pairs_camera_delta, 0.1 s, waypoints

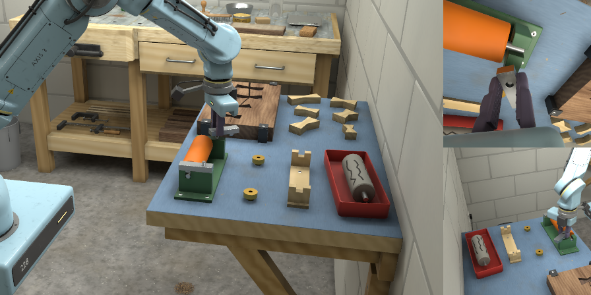R -13 -49 1275, -4 90 43, -37 -41 83, 19. Camera 571, 3 -91 -42

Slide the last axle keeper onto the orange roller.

position x=-6 y=+2 z=-6 rotation rx=+1.6 ry=-46.2 rz=-22.1 grip=-19
